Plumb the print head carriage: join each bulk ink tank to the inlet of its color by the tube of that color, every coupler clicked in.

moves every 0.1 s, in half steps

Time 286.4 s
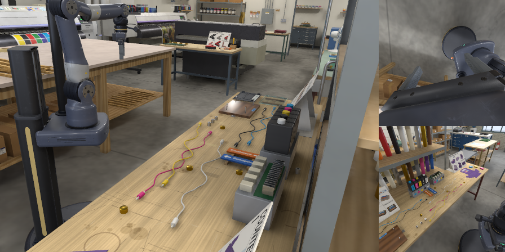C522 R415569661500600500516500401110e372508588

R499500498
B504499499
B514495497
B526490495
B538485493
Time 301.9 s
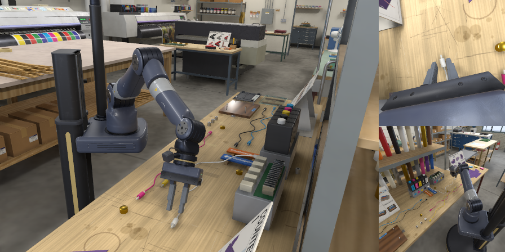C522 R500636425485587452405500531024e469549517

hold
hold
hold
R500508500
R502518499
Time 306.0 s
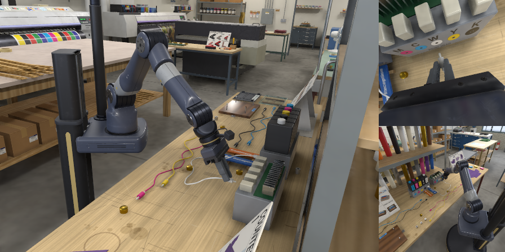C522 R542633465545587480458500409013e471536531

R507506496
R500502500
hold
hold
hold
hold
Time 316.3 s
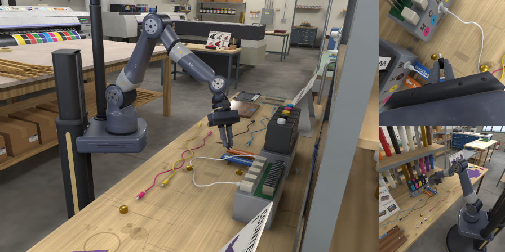C522 R544622502521587455409500458013e472521561

R465504391500460500500
R464504389500460500500
R464502387498460501500
R465502393498462501500
R464504389498460501500
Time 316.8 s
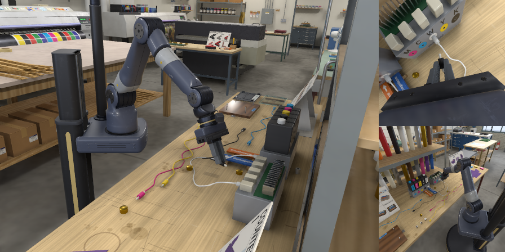C522 R535623471535587466431500428013e467525545

R467506391500460500500
R470510396500462500500
R486520409498466499500
R503532425498470499500
R514538451498480501500
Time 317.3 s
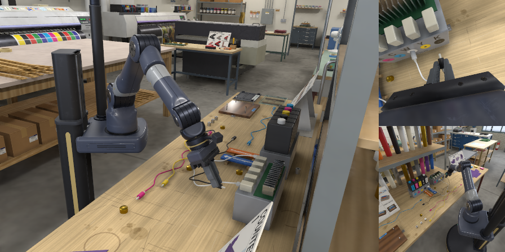C522 R532629446545587479457500410013e465538524

R520534474500490500500
R520526489
R513518494
R506508498
hold
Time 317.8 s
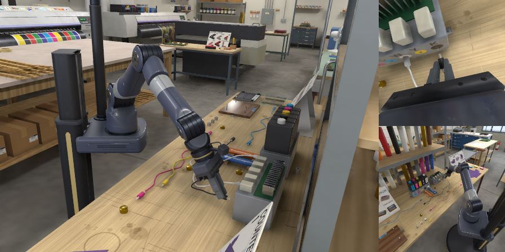C522 R535635443545587480459500409013e468546519

R501498502
hold
hold
hold
R499498502
R499498504
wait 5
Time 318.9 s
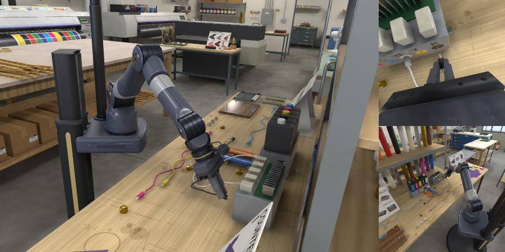C522 R536635444545587480459500409013e468546519

R510498497
R519498493
R520498490
R518496491
R517496493
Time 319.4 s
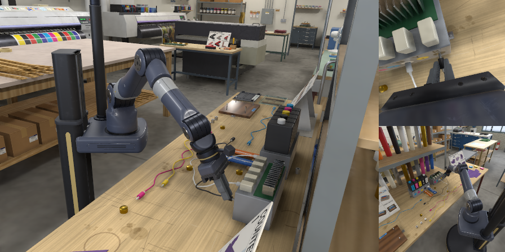C522 R540634441545587480459500409013e471550518

R517498493
R525498491
R527498491498500499500
R523498492
hold
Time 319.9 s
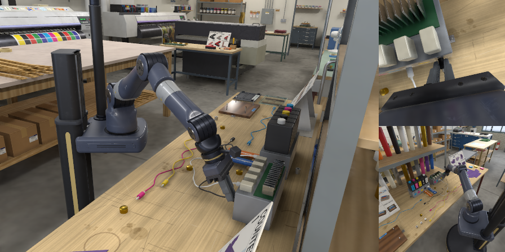C522 R542634440543588481459500409013e473553517

R508498498
R499498502
R497498503
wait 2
R499498504500500500511
hold
